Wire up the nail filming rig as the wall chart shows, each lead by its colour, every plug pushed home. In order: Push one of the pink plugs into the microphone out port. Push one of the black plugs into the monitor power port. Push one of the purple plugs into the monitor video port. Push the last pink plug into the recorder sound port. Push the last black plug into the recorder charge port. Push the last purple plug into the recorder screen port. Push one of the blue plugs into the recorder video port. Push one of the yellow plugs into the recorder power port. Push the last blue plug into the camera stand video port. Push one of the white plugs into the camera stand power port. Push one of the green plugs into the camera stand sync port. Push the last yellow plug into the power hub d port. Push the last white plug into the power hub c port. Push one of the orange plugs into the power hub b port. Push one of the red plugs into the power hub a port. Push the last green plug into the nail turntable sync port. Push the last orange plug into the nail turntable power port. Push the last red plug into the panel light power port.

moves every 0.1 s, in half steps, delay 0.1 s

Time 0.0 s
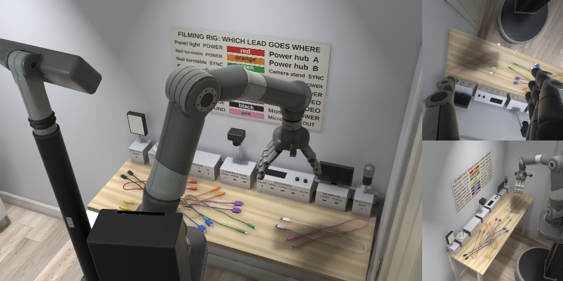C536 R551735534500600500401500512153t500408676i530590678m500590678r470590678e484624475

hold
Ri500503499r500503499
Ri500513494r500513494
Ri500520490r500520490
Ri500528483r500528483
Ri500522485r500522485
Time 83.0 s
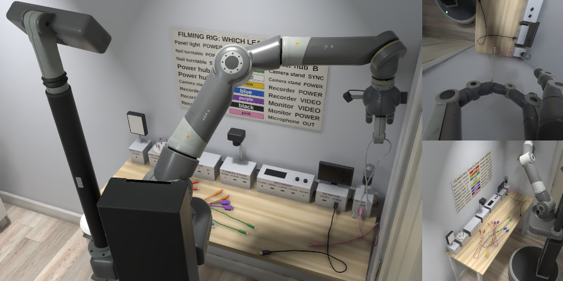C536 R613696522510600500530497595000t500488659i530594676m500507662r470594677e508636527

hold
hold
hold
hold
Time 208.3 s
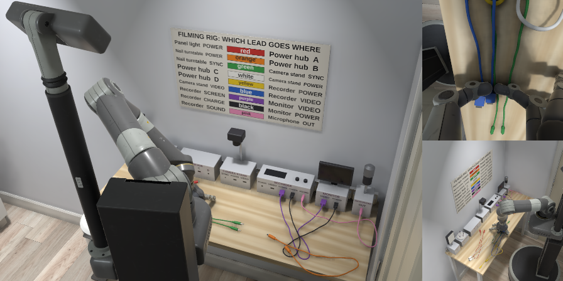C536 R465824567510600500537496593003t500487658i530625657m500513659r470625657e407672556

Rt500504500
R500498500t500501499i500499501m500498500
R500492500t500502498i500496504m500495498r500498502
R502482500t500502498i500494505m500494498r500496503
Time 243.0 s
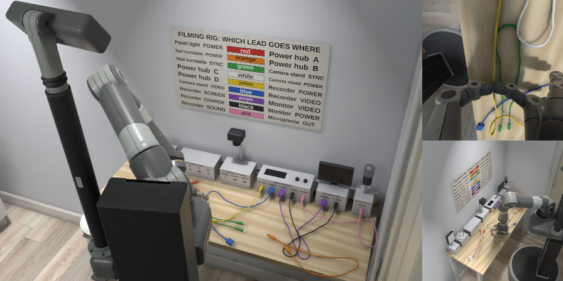C536 R455818565510600500541496591000t500490659i530615665m500509661r470616664e412658551

R441514515i500492505r500492505e479504489
R450518512i500492505r500492505e479512495
R458520510i500492505r500492505e480516497
R475518506i500492505r500492505
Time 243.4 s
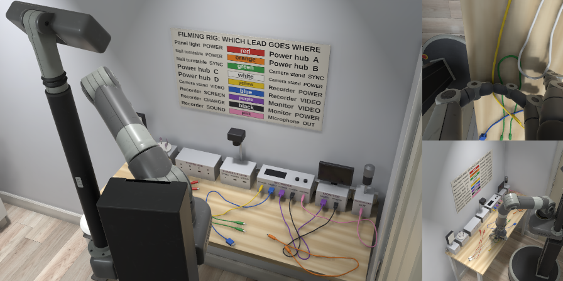C536 R443821568510600500541496591000t500490659i530606671m500509661r470606671e407660550

R485514504t500504497i500493504r500493504
R493508503t500496502i500501499m500501501r500502499
Rt500482508i500510493m500519509r500515490
Rt500468512i500511493m500532512r500521486
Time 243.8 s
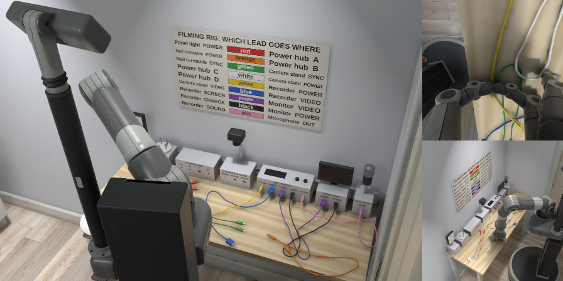C536 R441823569510600501542495591000t500488659i530605671m500509661r470603673e406661550

Rt500470510i500518486m500531510r500519486
Rt500474507m500529507
Rt500475504m500523504
Rt500475503i500503497m500519502r500503497
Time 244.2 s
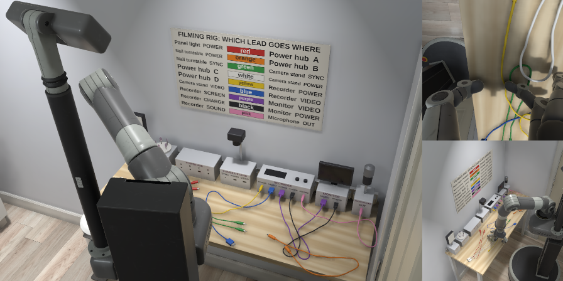C536 R441822569509600500541496591050t500467666i530624657m500540672r470622659e407661549

R499512496t500477502m500516502
Rt500483501
Rt500488500m500507502
Rt500492500m500505502
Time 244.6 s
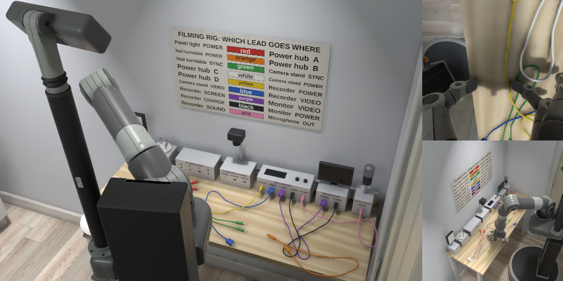C536 R441822569509600500542497591070t500456665i530624657m500549672r470622659e407660549

R500512498t500495500m500503502
R500502498t500497501m500502502
R500488498t500498502m500501502
R500466500t500502504m500499502
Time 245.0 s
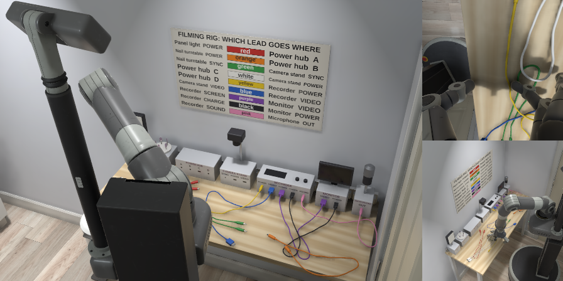C536 R441821569510600500541496591076t500451665i530624657m500551674r470622659e406660549

R502450498t500503505m500494500
R502456500t500503504m500493499
R500472500m500494498
R500486500
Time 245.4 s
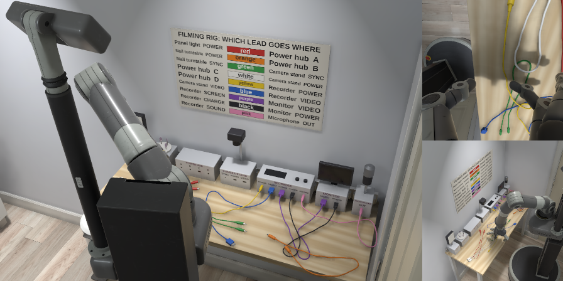C536 R441812569509600500541496591069t500453670i530624657m500545674r470622659e406653544

R500494500
hold
hold
hold
R509492497500502500500t500505494m500491487r500503497
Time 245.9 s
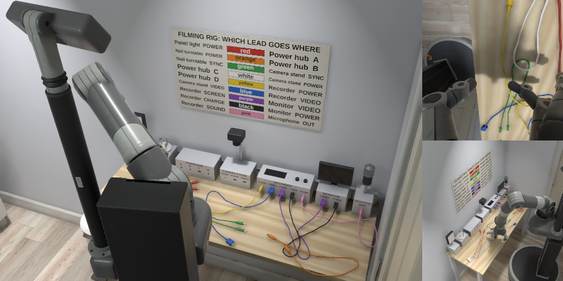C536 R441811569509600500541496591066t500454671i530624657m500543673r470622659e406652542

R519484493500504500500t500513487m500488487
R541480486500510500500m500489490
R560480479500514500500t500508492m500490497r500503497
R581484472500518500500t500504497m500487500
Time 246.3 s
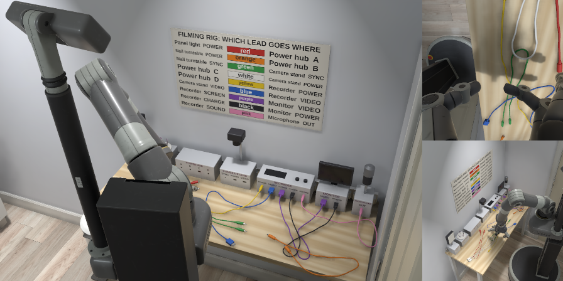C536 R448807567510600499546496589042t500466660i530624657m500531660r470622660e408649542

R599490465500524500500m500488500
R605506464500526500500t500502501m500495500e570508547
R605522464498524500500t500504502m500497500e560530556
R590530467498520500500t500506501e548542554
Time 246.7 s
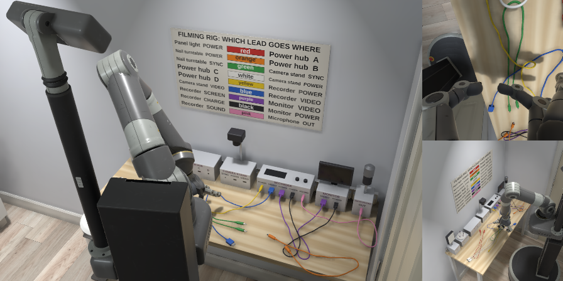C536 R472808558509600497563497578027t500470658i530624657m500520660r470621660e426649553

R571528474500516500500t500506500e536542544
R547520483500510498500t500505500
R526512490500506498500t500505500
R513506496t500505500
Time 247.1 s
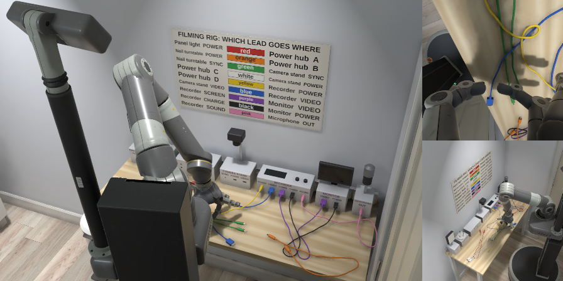C536 R483812554509600496569497572020t500475658i530624657m500519661r470621660e432655559

R505504497500502500500t500501499i500499501m500497499r500503497
Rt500502498i500497503m500494497r500500499
R500500500t500502500i500501500m500500499r500505496
Rm500502500r500505496
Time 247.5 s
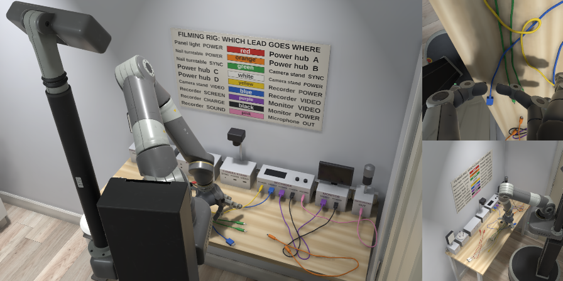C536 R484813553509600496570497571014t500478657i530623658m500515659r470619662e433657560

Ri500501499r500508493
Rr500504496
Rr500501499
hold
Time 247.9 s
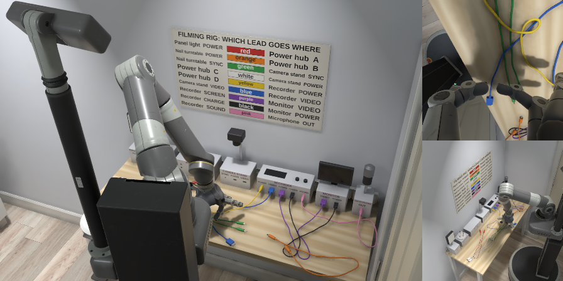C536 R484813553509600496570497571015t500480658i530624657m500518659r470625657e433657560

R507504493
R517510484
R529518472500502500500
R536524463
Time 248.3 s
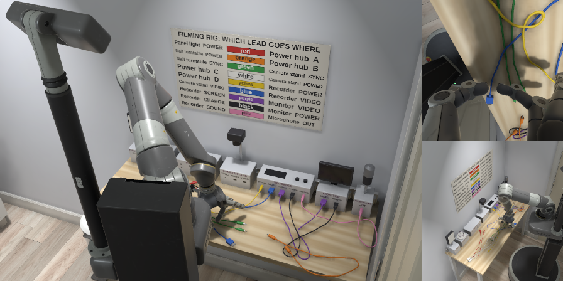C536 R486815551509600496570497571015t500480658i530624657m500518659r470625657e433658562

R540526462502502500500e512554530
R538526463502502500500e514556528
R529526472500502500500e512548524
R517526482e509540518
